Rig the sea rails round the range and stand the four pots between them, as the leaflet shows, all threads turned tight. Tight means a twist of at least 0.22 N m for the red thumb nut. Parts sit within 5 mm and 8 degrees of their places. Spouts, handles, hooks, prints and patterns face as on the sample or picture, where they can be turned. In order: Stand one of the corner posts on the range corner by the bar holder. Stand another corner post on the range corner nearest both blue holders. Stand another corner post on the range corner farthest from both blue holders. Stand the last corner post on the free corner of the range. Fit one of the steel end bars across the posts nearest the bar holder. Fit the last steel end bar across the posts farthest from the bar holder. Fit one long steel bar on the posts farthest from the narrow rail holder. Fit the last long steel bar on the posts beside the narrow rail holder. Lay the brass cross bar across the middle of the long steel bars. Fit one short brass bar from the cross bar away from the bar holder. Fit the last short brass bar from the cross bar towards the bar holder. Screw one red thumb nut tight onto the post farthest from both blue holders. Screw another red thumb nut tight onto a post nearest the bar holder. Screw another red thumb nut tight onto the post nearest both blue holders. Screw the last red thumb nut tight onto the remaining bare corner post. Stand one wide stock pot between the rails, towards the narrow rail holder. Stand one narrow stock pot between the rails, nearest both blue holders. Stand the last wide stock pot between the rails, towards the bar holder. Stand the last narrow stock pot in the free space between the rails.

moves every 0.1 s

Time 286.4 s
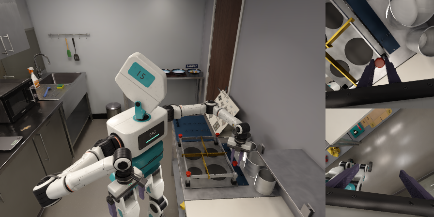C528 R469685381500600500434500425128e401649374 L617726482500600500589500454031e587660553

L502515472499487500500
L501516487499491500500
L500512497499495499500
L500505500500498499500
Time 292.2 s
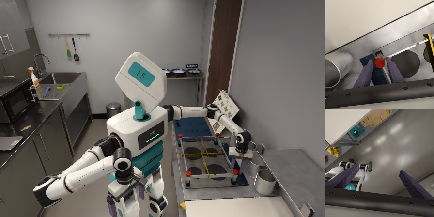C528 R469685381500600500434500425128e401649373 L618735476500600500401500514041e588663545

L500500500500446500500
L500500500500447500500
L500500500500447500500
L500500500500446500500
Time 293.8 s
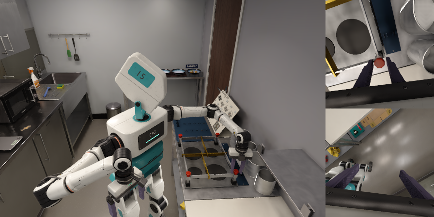C528 R469685381500600500434500425128e401650373 L618735476500600500599500490041e588663546

L500500500500486501500
hold
hold
hold
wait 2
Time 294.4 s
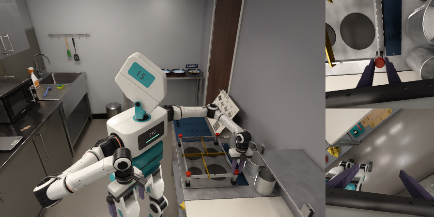C528 R469685381500600500434500425128e401650373 L618735476499600499599501511031e588663545

L500500500500523500500
L500500500500546500500
L500500500500553499500
L500500500500554499500
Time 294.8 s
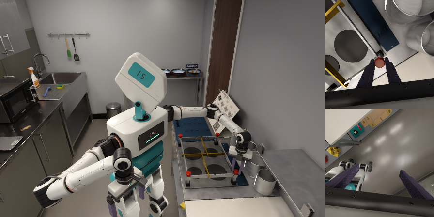C528 R469685381500600500434500425128e401650373 L618735476499600500590500457031e588664546

L500500500500554500500
L500500500500554500500
L500500500500554500500e500497500
L500500500500554500500
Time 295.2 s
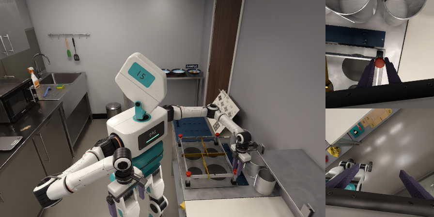C528 R469685381500600500434500425128e401650373 L618735476499600500519500402031e588663545

L500500500500554500500
L500500500499554500500
L500500500499554500500
L500500500499554500500
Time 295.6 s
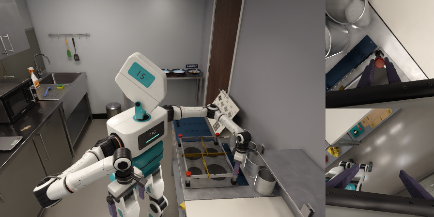C528 R469685381500600500434500425128e401650373 L618735476499600500440500420031e588664545

L500500499499554500500
L500500499499554500500e500496501
L500500499499554500500
L500500499499554500500
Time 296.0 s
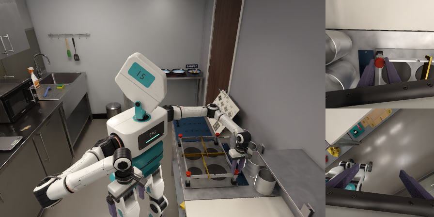C528 R469685381500600500434500425128e401650373 L618735477500600500401500490031e588663545

L500500499499554500500
L500500499499554500500
L500500499499554500500
L500500499499554500500
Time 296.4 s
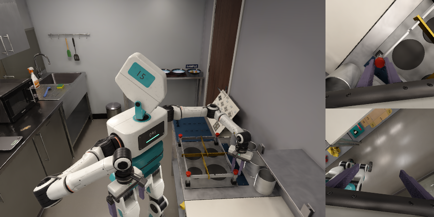C528 R469685381500600500434500425128e401650373 L618735476500600500425500566031e588663545

L500500499499554501500
L500500499499554501500
L500500500499554500500e500498501
L499500500500555500500
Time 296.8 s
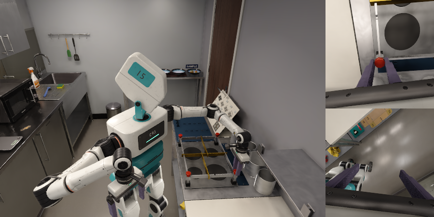C528 R469685381500600500434500425128e401650373 L618735476500600500499500600031e588663545

L499500500500555500500
L500500500500554500500
L500500500500554500500
L500500500500550500510
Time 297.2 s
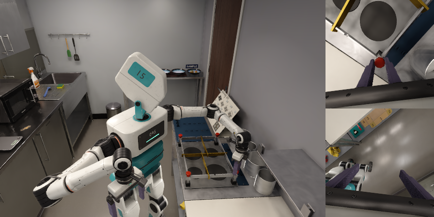C528 R469685381500600500434500425128e401649373 L618735476500600500566500575031e588664545

L500500500500529500500
L500500500500503500500
L500500500500476501500e500498500
L500500500500456501500
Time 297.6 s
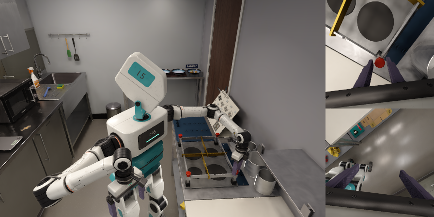C528 R469685381500600500433500425128e401649373 L618735476499600499566501575041e588663545

L500500500501448500500
L500501500501447500500
L500500500500446500500
L500500500500446500500e500497501
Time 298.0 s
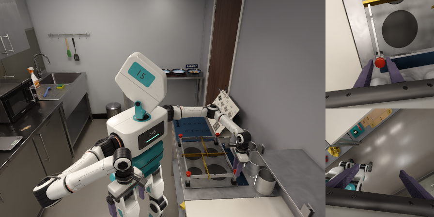C528 R469685381500600500434500425128e401649373 L618735476500600500490500599041e588664545

L500500500500447500500
L500500500500447500500
L500500501500446500500
L500500501500446500500
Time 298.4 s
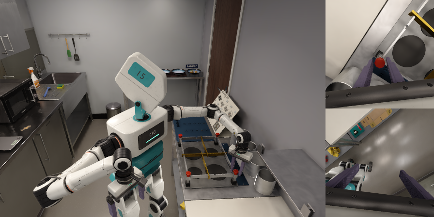C528 R469685381500600500434500425128e401650373 L618735476500600500420500560041e588663545

L500500500500447501500
L500500500500447501500
L500500499500446500500e500496501
L500500499500446500500
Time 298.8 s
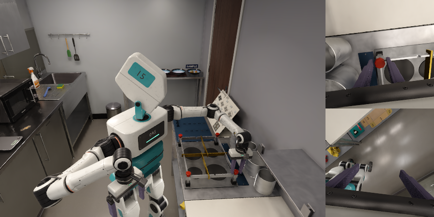C528 R469686381500600500434500425128e401650373 L618735476499600499402499482041e588663545

L500500500500447500500
L500500501501447500500
L500500501501447500500
L500500500500447500500
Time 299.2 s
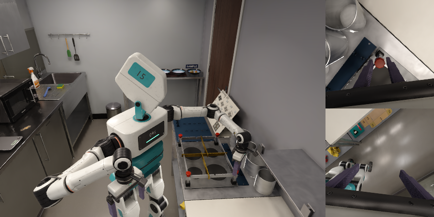C528 R469685381500600500434500425128e401650373 L618735476499600500446500416041e588663545

L500500500500446500500
L500500500500446500500
L500500500500447500500
L500500500500447500500
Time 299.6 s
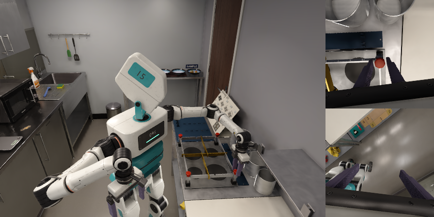C528 R469685381500600500434500425128e401650373 L618735477500600499525500403041e588664546

L500500499500447500500e501497497
L500500499500446501500
L500500500500446501500
L500501501501447500500
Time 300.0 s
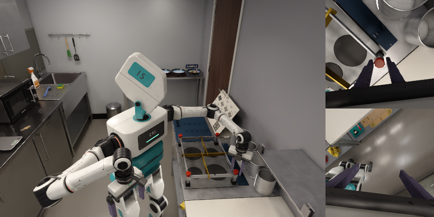C528 R469685381500600500434500425128e401650373 L618736476500600499588500452041e588664546

L500500500501447500500
L499499500500450500460
L500499500500467500500
L500500500500486500500
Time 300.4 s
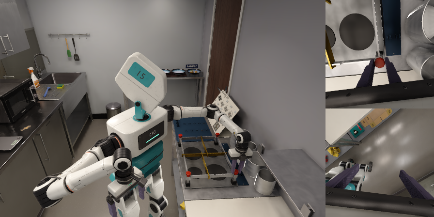C528 R469685381500600500434500425128e401650373 L618735476500600500600500509032e588664546

hold
hold
hold
hold
L500501500500522501500
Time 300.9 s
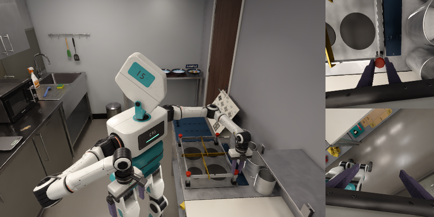C528 R469685381500600500434500425128e401650373 L618735476500600500600500507031e588664546

L500501500500543500500e500498500
L500501500500550500500
L500501500500550500500
L500501500500550500500
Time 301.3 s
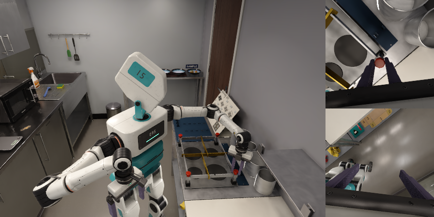C528 R469685381500600500434500425128e401649373 L618735476500600500583500444031e588664545

L500501500500551500500
L500501500500551500500
L500501500500550500500
L500501500500550500500e500496501
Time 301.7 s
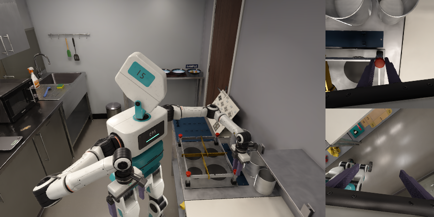C528 R469685381500600500434500425128e401649373 L618735476500600500510500401031e588664545

L500501500500551500500
L500501500500551500500
L500501500499551500500
L500501500499550500500
